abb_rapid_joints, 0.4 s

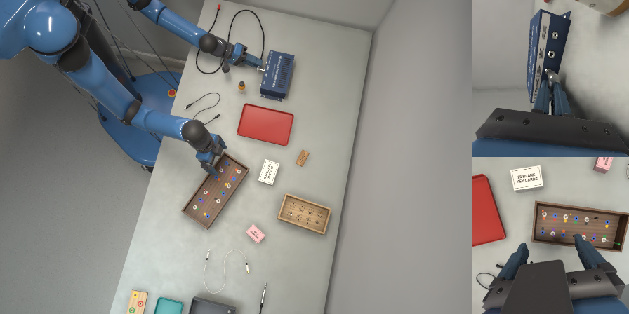R joints 11 9 117 0 -107 -11, 518 -298 133, 33 -6 -94, -1 -100 6, 94. L joints -14 -13 98 -46 -23 140, 544 167 28, 93 6 -36, -35 -2 -93, 11. Torso joints 670. Base. Camera 673 -612 1501, -7 24 -97, 96 29 0
T_ROB_R: MoveAbsJ [10.8,9.4,117.3,0.1,-107.2,-10.7], vmax, fine, tool0;
T_ROB_R: g_MoveTo 94.0;
T_ROB_L: MoveAbsJ [-13.9,-13.4,98.2,-46.2,-23.3,140.0], vmax, fine, tool0;
T_ROB_L: g_MoveTo 11.3;
Set_torso [670.3];
Set_base [0.0,0.0,0.0];

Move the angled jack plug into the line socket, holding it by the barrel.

T_ROB_R: MoveAbsJ [11.0,9.7,116.5,0.2,-106.9,-10.8], vmax, fine, tool0;
T_ROB_L: MoveAbsJ [-13.3,-10.5,95.4,-43.7,-22.6,137.3], vmax, fine, tool0;
T_ROB_L: g_MoveTo 0.1;
Set_base [-0.3,0.0,0.0];
